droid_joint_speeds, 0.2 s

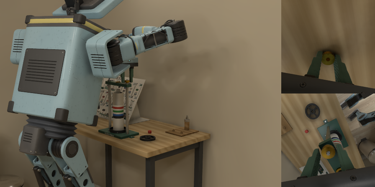R joints 127 35 -103 127 102 -80 28, 348 -115 307, 0 0 -100, -88 48 0, 37. L joints 94 39 -113 86 -101 57 98, 485 256 16, 1 0 -100, 71 -70 0, 27. Torso joints 472. Base. Camera -1302 -1256 570, 83 53 -16, 54 -84 0

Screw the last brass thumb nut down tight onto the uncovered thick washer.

[-0.11, 0.02, 0.14, 0.00, -0.03, -0.11, -2.00, 0.67, 0.01, 0.01, 0.00, 0.01, 0.00, 0.00, 0.00, 1.00, -0.003, 0.000, 0.000, 0.00]
